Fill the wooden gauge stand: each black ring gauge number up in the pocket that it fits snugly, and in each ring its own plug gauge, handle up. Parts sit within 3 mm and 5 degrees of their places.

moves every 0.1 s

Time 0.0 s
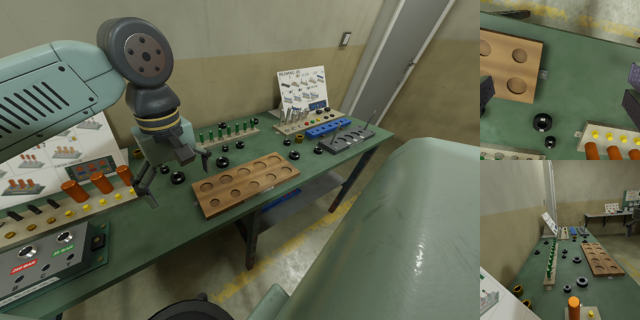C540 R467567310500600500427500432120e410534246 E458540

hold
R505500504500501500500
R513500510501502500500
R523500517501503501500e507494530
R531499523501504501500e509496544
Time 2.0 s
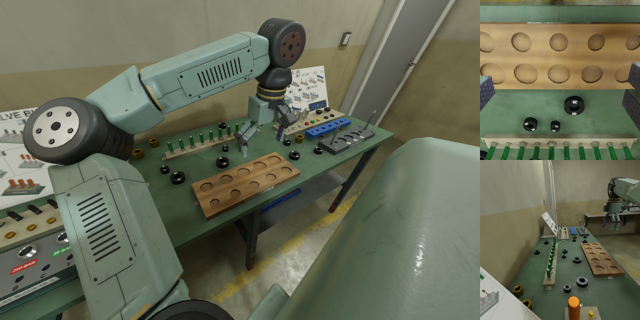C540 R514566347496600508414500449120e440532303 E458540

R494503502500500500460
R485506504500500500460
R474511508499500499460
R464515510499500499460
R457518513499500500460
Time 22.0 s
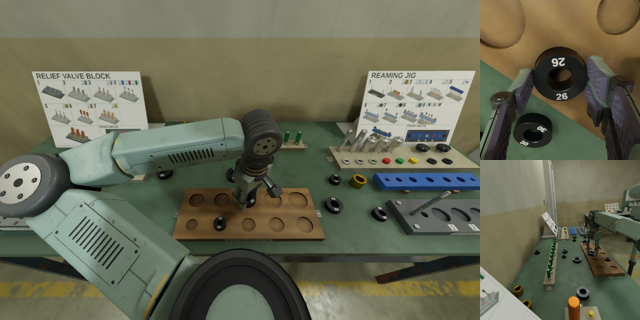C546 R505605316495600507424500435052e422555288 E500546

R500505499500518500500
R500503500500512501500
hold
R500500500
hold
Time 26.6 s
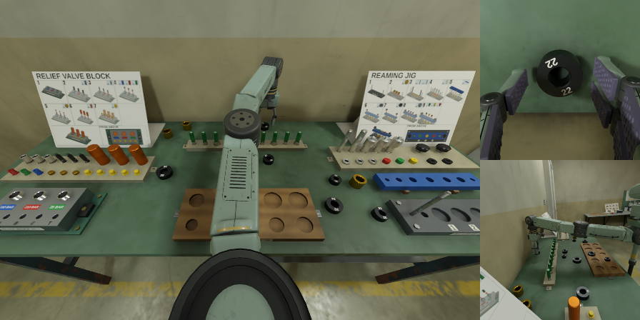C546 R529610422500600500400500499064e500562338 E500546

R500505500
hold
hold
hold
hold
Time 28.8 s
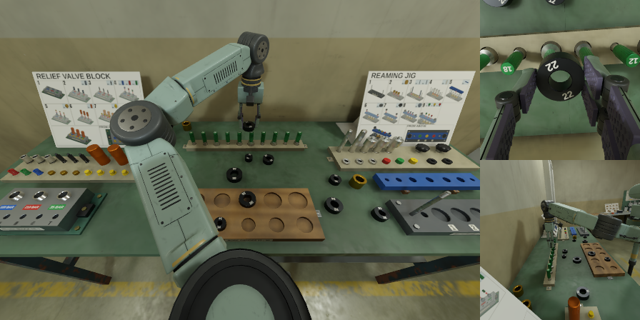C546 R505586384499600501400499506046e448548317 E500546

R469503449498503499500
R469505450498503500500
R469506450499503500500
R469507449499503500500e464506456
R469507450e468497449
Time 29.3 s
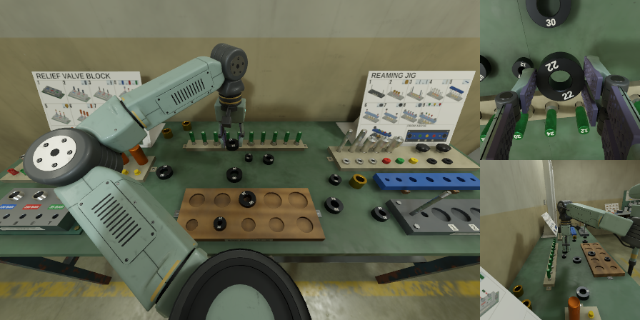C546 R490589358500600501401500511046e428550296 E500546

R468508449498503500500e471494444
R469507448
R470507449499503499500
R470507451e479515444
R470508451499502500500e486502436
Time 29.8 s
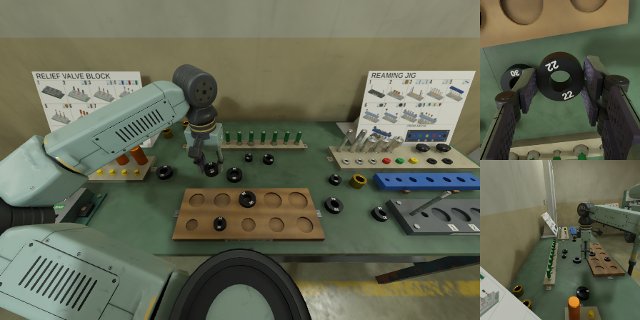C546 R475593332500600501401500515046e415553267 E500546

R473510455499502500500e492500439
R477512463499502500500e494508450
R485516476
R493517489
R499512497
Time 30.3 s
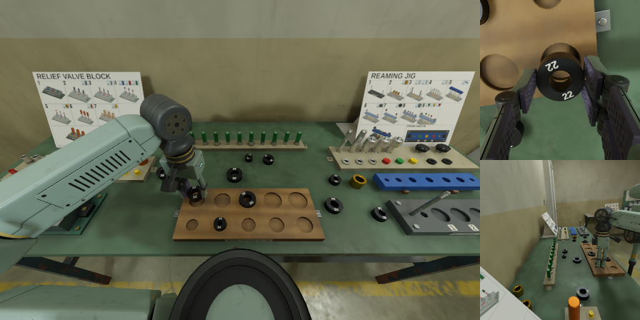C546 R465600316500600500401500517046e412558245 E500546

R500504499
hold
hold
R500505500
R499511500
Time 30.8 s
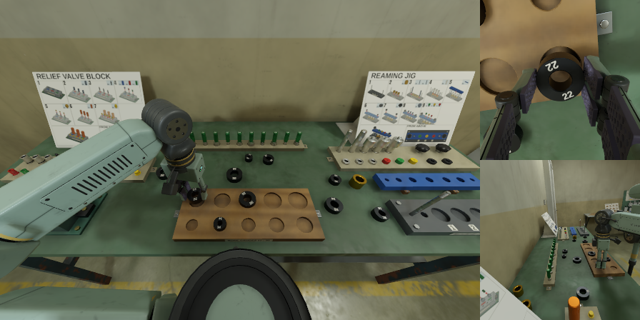C546 R465602316500600500401500517046e412558245 E500546

R499511500
R500507500500498500500
R500504500500492500500
R500503500500486500500
R500504500500482500500
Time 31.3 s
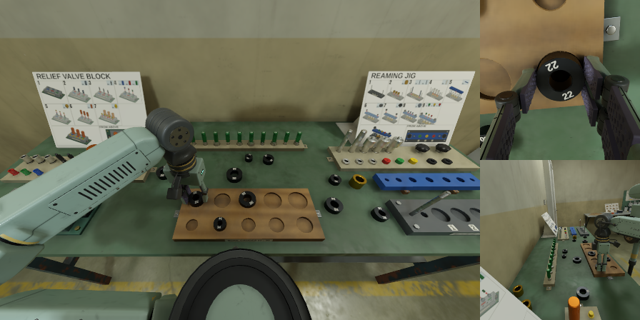C546 R465606316500600500400500507046e412559244 E500546

R500505500500482500500
R500503500500488500500
hold
hold
R500501500500500500510
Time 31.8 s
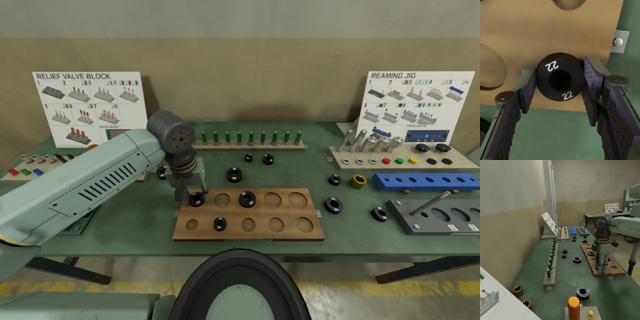C546 R465608316500600500401500490046e412558244 E500546

R500501500500500500509
hold
hold
hold
hold
R500489500
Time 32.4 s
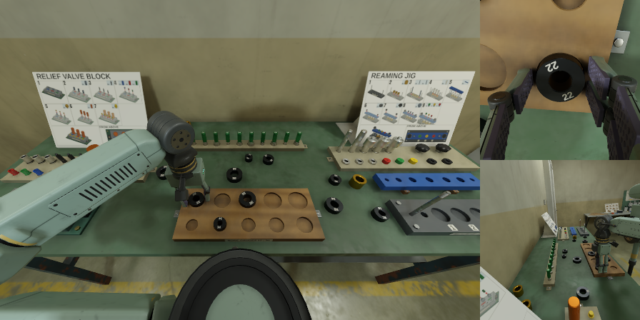C546 R465608316500600500401500490055e412558244 E500546

R498478503e503487501
R492475516e504485510
R486480532
R480489545
R477497550
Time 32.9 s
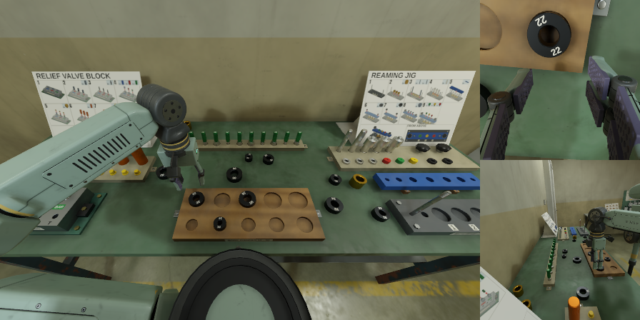C546 R460598327500600500401500490055e413553251 E500546

R477501548
R479501543
R484501534
R489501524
R494501512
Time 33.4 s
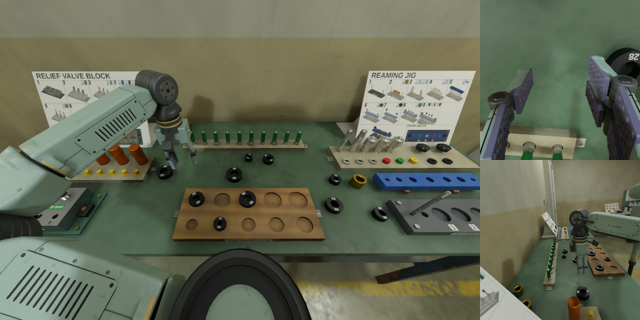C546 R451598346501600499401501490055e414554265 E500546

hold
hold
R500500500
B499500500
B490500500
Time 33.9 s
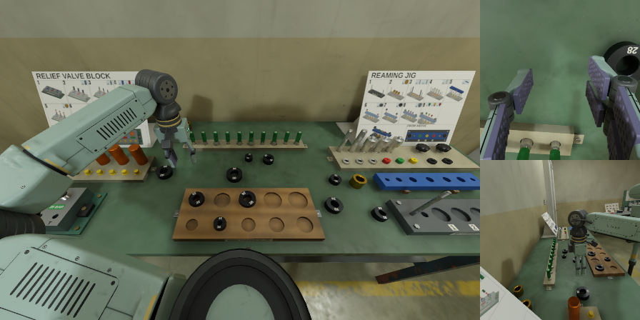C546 R450598347500600500401500490055e415554266 E500546

B475499501
B462498501
B458497501
B467498500
B482499500
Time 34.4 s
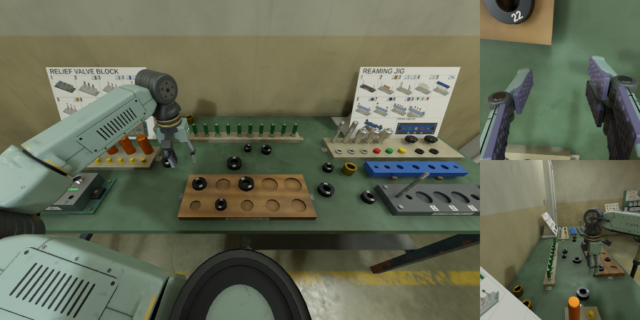C546 R450598347500600500401500490055e414554266 E500546

hold
hold
hold
hold
hold
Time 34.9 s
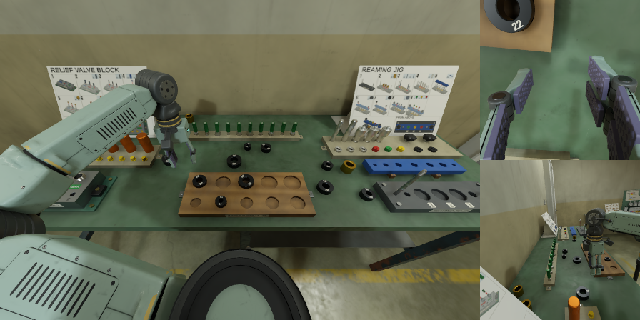C546 R450598347500600500401500490055e414554266 E500546

hold
R496504508500501500518
R493507517500503500500
R490511525500504500500
R489512528500505500500
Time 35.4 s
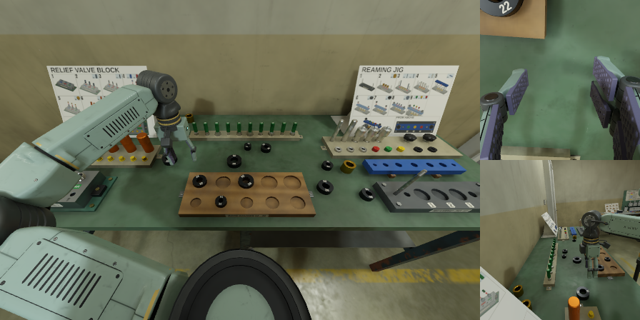C546 R447601353500600500400500493069e415556270 E500546

R489510524500505500500
R492508518500504500500
R496504510501502501500
hold
hold
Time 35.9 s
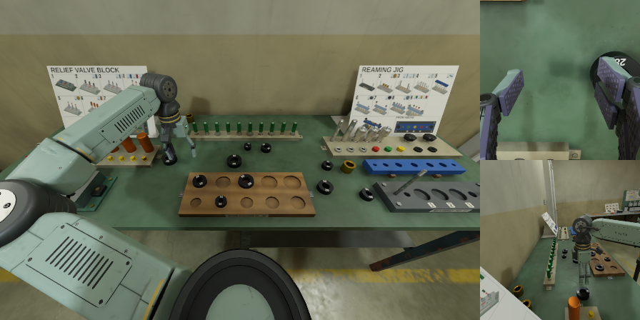C546 R444604361500600500400500499073e416558276 E500546

hold
hold
hold
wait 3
R490500502500499500500
R480500504500497500500
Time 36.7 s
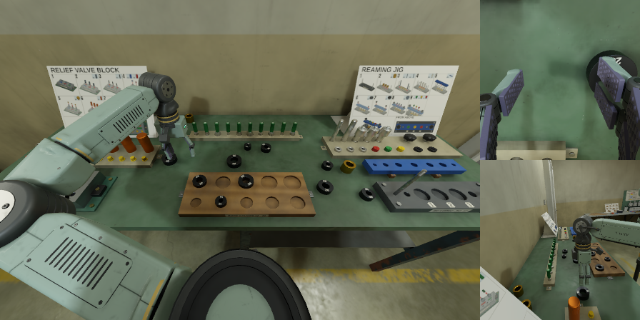C546 R442604361500600500400500498073e416558276 E500546

R470500505500496500500
R467500505500495500500
R471500504500496500500
R479500503500497500500
R488500502500498500500
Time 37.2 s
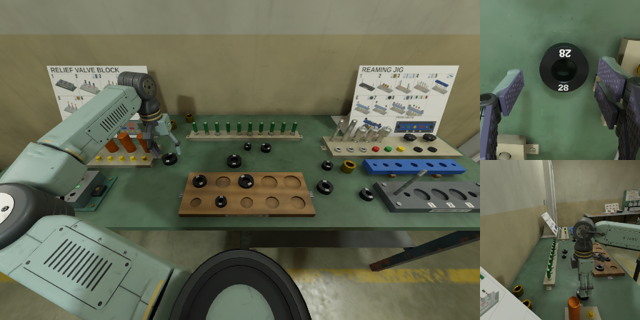C546 R428604363500600500400500491073e416558275 E500546

hold
hold
hold
R500507500
R500514500
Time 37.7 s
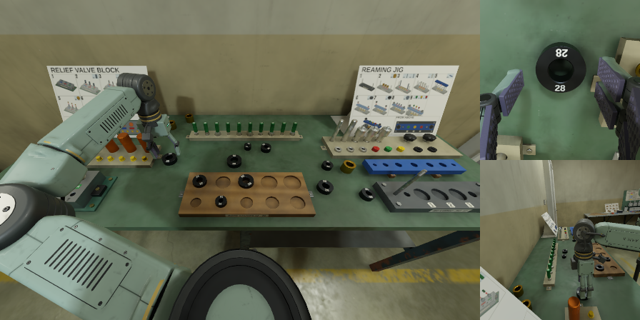C546 R428606363500600500400500490073e416559275 E500546

R500517500
R500514500500500500473
R500509500
R500504500
hold
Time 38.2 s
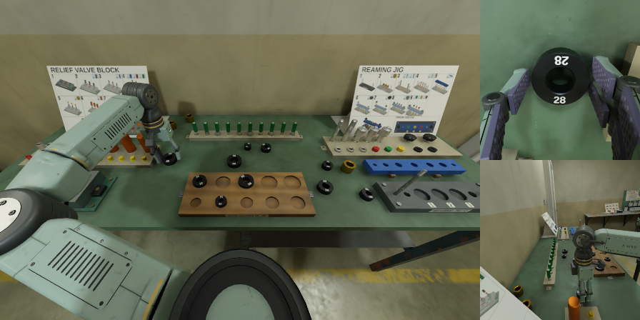C546 R428611363500600500400500490058e415562275 E500546

hold
hold
hold
hold
R502489499
R506479498500499500500
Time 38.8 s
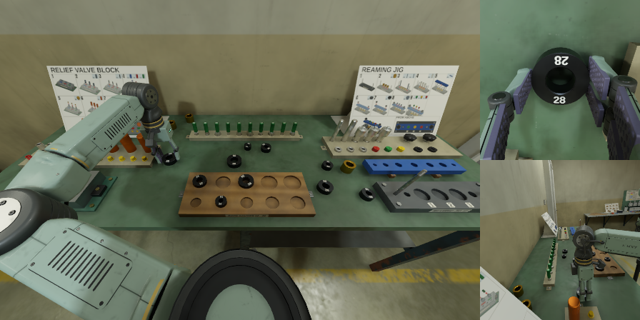C546 R428610363500600500400500490055e415561275 E500546

R519472494
R533473490500499500500
R545479486500499500500
R551486484500499500500
R555492482500498500500
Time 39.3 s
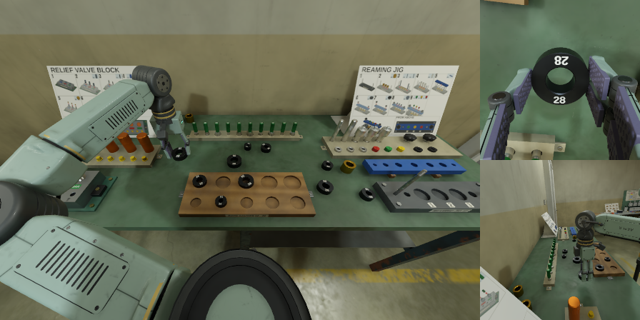C546 R445599358500600500401500488055e416555274 E500546

R556495482
R556497483499498499500
R555498483
R555497483500498499500e509488513
R556497482e511486515
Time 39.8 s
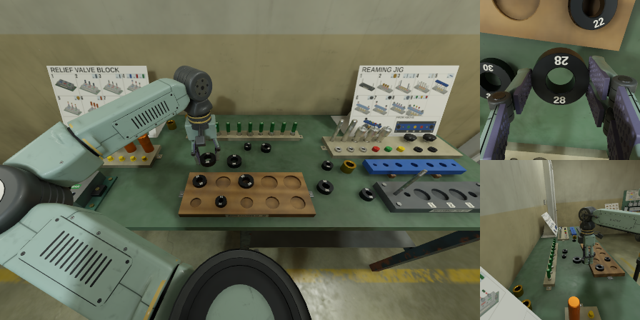C546 R473597350499600500401499485055e419550278 E500546

R555497482500498499500e513486518
R556497483
R556497483500498499500
R556497483
R556497482500498500500e522498535
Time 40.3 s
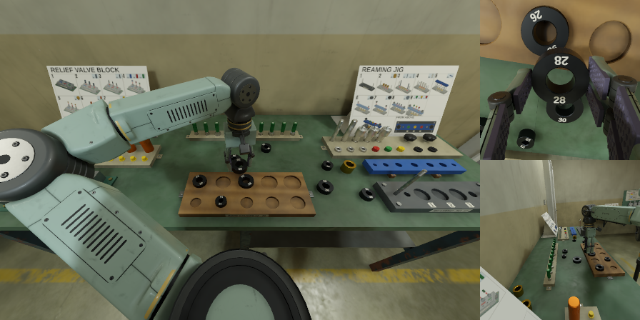C546 R501596341500600501402500482055e427543290 E500546

R554498483e524502537
R549501485499499499500
R540505487499499499500e522502528
R526511492e514514524
R512515497e505517515
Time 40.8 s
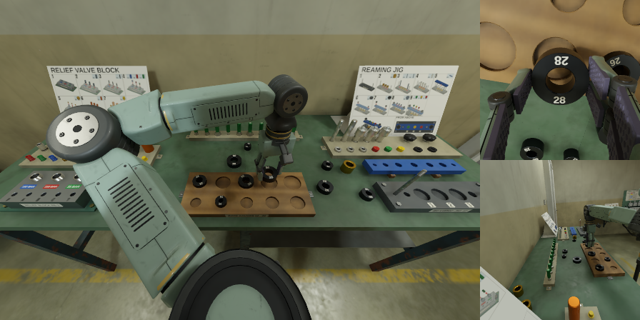C546 R524598334499600500402499480055e438545306 E500546

R503511499e501511506
hold
hold
R500499500
R500500500
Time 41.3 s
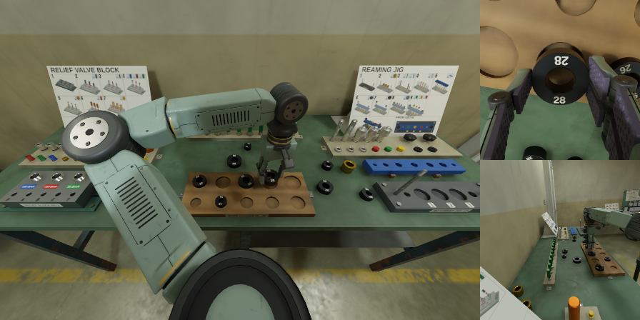C546 R525601334500600500402500480055e438547307 E500546

R500505500
R500510500
R500511500500501500500
R500507500500503500500
R500504500500508500500
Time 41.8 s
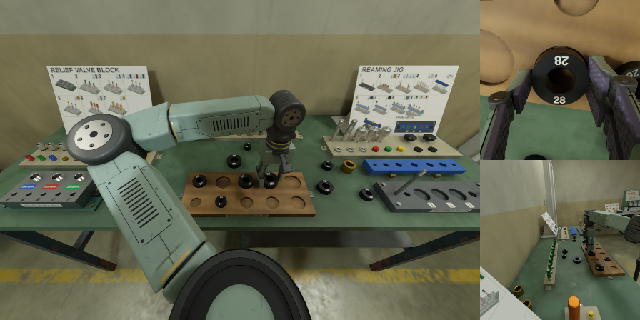C546 R525606334500600500401500483055e438550308 E500546

R500503500500514500500
R500504500500517500500
R500504500500518500500
R500503499500512500500
hold
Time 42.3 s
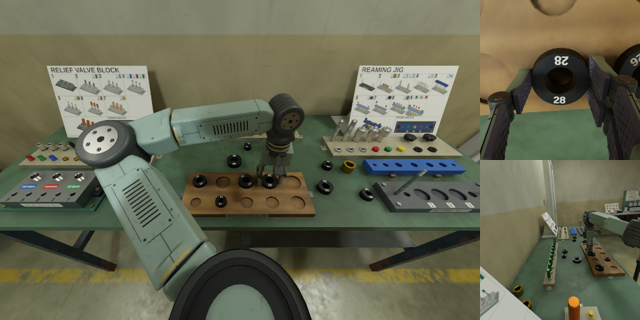C546 R525607334500600500400500508055e438554310 E500546

hold
R500501500500500500510
R500501500500500500509
hold
hold
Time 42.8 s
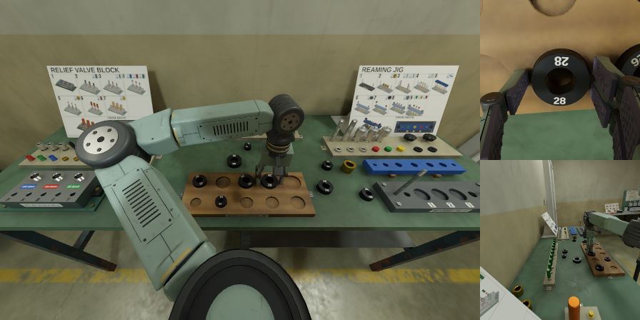C546 R525608334500600500400500508064e438554310 E500546

hold
hold
R500490500
R499480503500500500485
R495477514500499500500
R491481527500498500500
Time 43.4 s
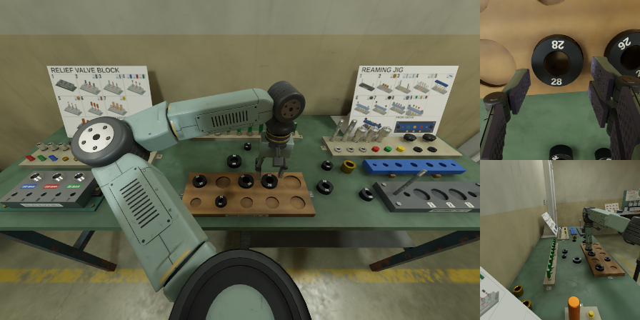C546 R523600338500600500400500507057e438551309 E500546

R487491539
R484499548500498500500
R482504551500498501500
R482504552501498501500
R483505552501498500500
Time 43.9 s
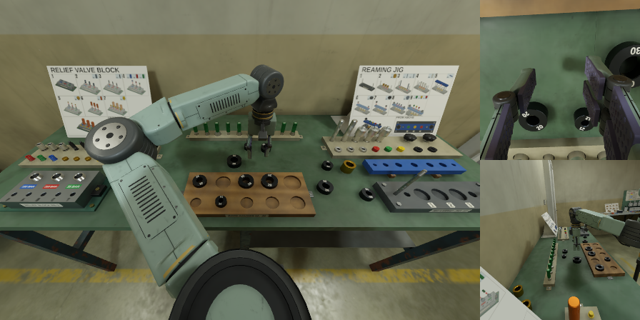C546 R515600362500600499400500504049e440554312 E500546

R483506550501497500500
R485508545501497500500
R487509538
R490507529501498501500
R493505521
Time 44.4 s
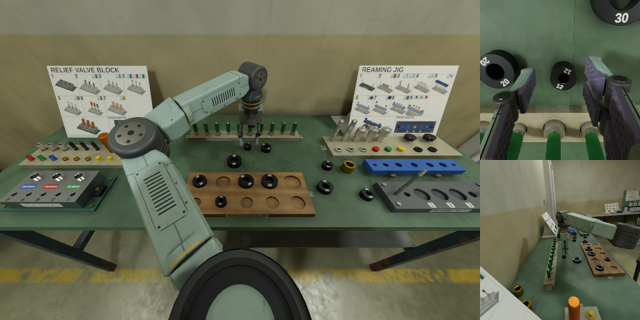C546 R508603382500600499400500499049e445557317 E500546

R497503512
hold
R500500500501500500500
hold
R500501500
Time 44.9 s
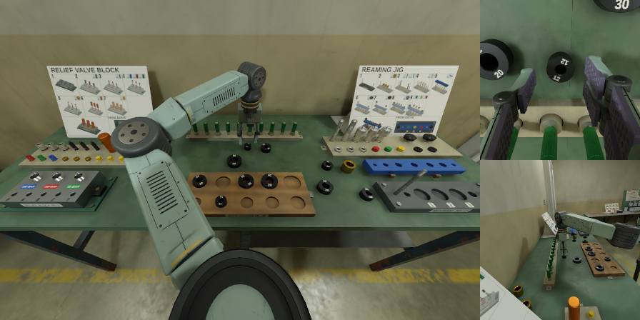C546 R507604383500600500400500499049e446557318 E500546

R500507500
R500514500
R500516500
R500513500500500500473
R499508500
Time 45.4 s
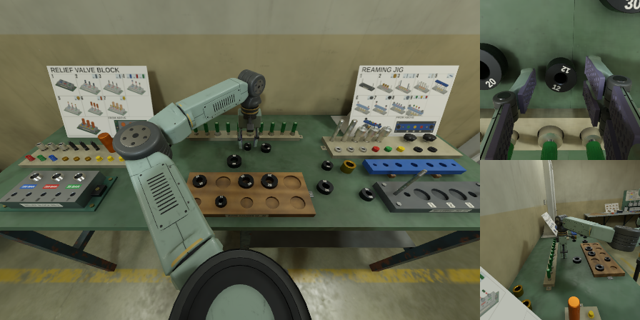C546 R507610383500600500400500499047e446560318 E500546

R499504500
hold
hold
hold
hold
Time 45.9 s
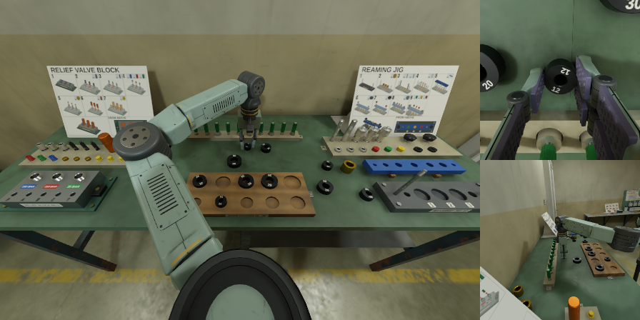C546 R507611383500600500400500499031e445560318 E500546

hold
R499489498
R497478494500501500500
R489472482500502500500
R481474469500503500500
R473481458500503500500
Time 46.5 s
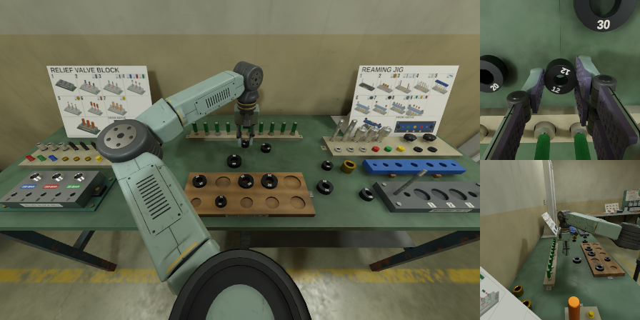C546 R503601377500600501400500501031e440556313 E500546

R470487452500503500500
R468493449499504500500
R469495450499504500500e468491452
R469497450498504500500e471485446
R468497448499504500500e473491444
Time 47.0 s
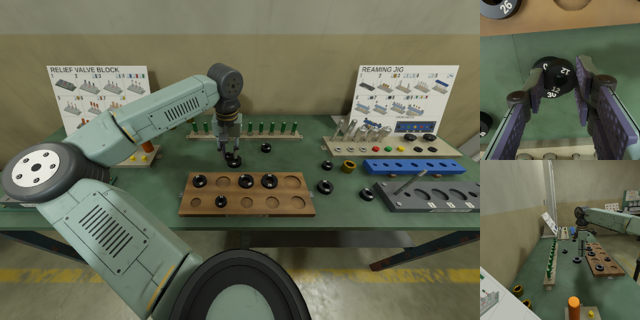C546 R488597351499600501400499508031e424552289 E500546

R468497448499504499500e475503445
R469498450499504499500
R468498449499504500500e483502438
R469498450498504500500e489495434
R471500453498503500500e493500439
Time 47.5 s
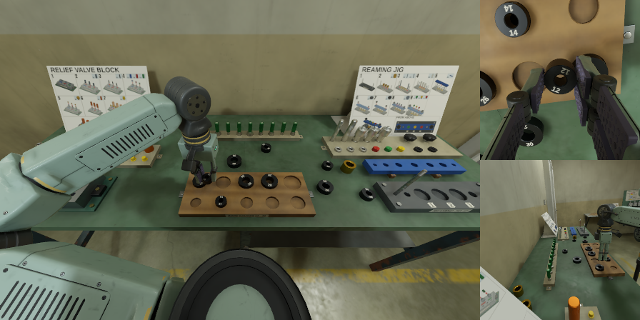C546 R472596325500600501401500515031e414553258 E500546

R476504461499503500500e495511451
R484512475
R492516488
R497512496
hold
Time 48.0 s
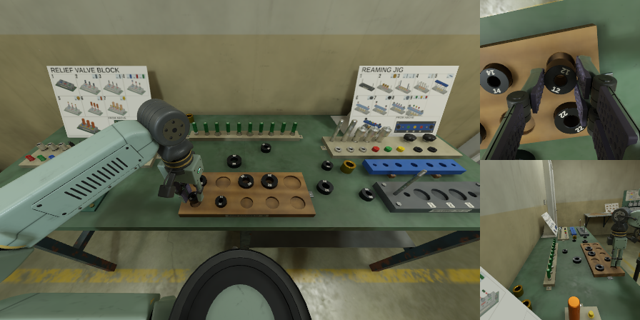C546 R465601314500600500402500518031e412559243 E500546

hold
hold
R500506500
R500511500
R501512500
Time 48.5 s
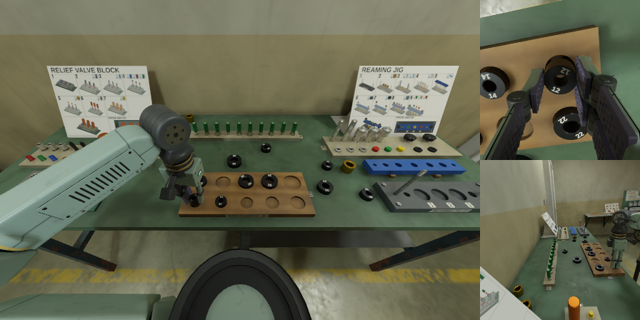C546 R465604314500600500402500518031e412560243 E500546

R500508500500498500500
R500505500500492500500
R500503500500486500500
R500504500500482500500
R500505500500482500500
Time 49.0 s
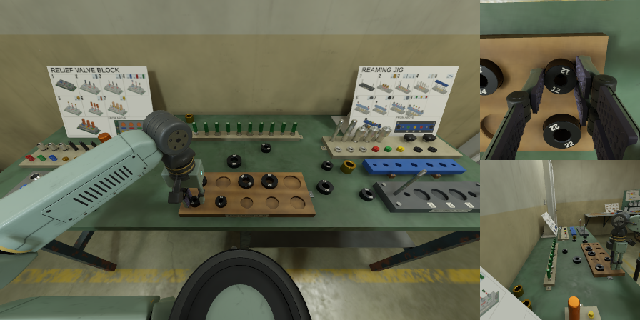C546 R465607314500600500400500497031e412559242 E500546

R500504500500488500500
hold
hold
R500501500500500500510
hold
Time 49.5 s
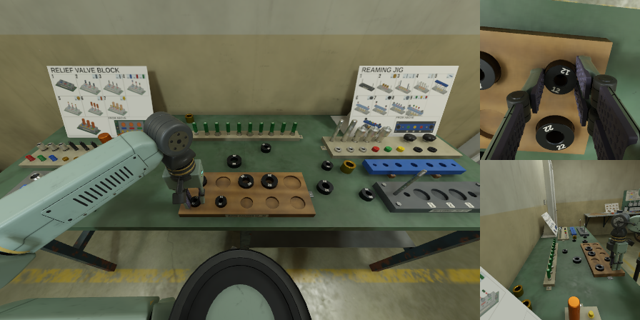C546 R465607314500600500401500490033e412559241 E500546

hold
hold
R500500500
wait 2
R500489500
R502479502500500500520e503486503
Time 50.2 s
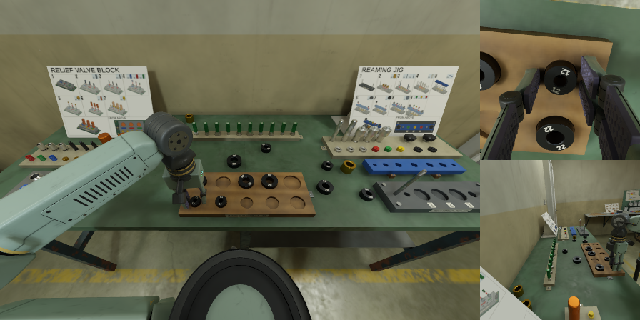C546 R465606314500600500400500490041e412558241 E500546

R511476512e504480518
R522481524500501500500e506478537
R532490534
R538497539500501500500
R540502542500501500500
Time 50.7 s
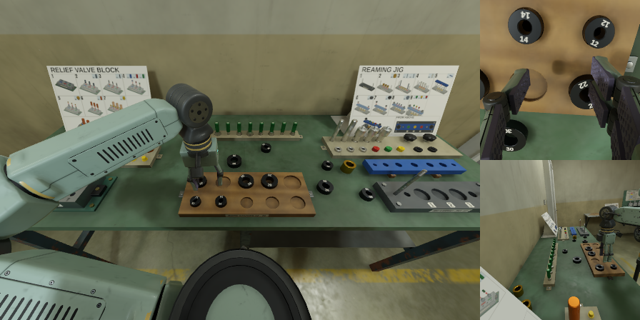C546 R476598326500600500400500491061e415548261 E500546

R540503542500502500500
R540503543501502500500
R539503541501502500500
R539503542
R539502542501501499500e529505551
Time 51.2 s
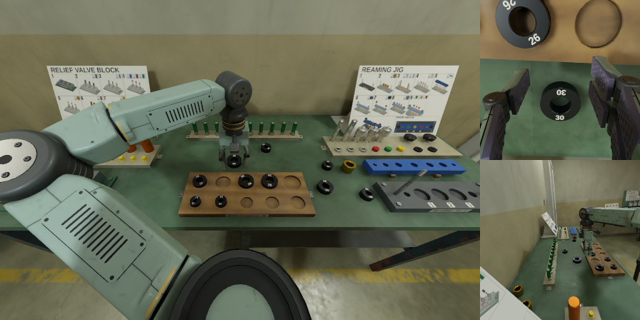C546 R496599348499600499400499494061e427544290 E500546

R540502543501502499500e530514551
R540503543e534513548
R540505543501502500500
R538506541
R535507537501501500500
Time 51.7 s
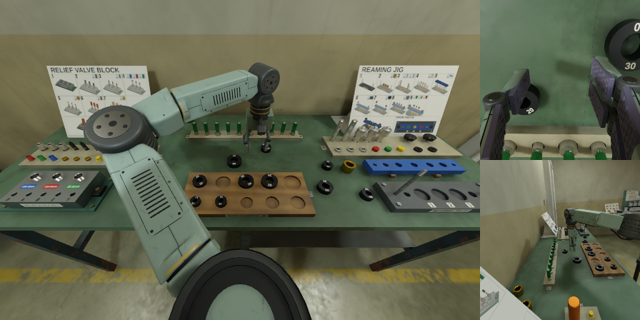C546 R516601370500600499400500497061e445548314 E500546

R530508533501501500500
R523508525
R515506518501501499500
R508503510
hold
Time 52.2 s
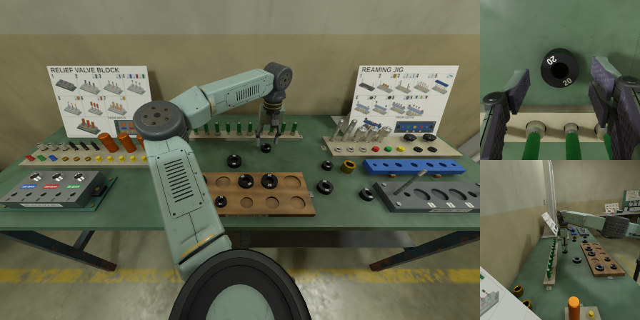C546 R527604381500600499400500499061e458551324 E500546

R500501500501500500500
hold
R500502500
R499507500
R499513500
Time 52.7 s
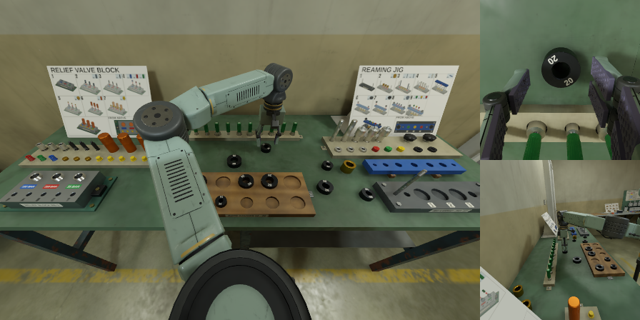C546 R527605381500600500400500499061e457551324 E500546

R499516500
R500514500500500500473
R500509500
hold
hold
